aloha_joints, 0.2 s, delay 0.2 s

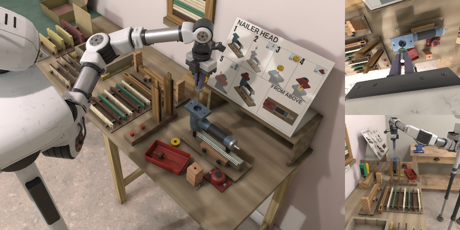R joints -44 104 78 88 76 102 128, 778 -20 312, 0 -1 -100, 8 -100 1, 10. Torso joints 675. Base. Camera 92 -714 1110, 44 55 -70, 78 -62 0
[-0.763, 1.819, 1.361, 1.531, 1.318, 1.780, 2.238, 0.09, 0.675, 0.000, 0.000, 0.000]

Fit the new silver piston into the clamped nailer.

[-0.768, 1.807, 1.370, 1.547, 1.330, 1.768, 2.231, 0.00, 0.675, 0.000, 0.000, 0.000]
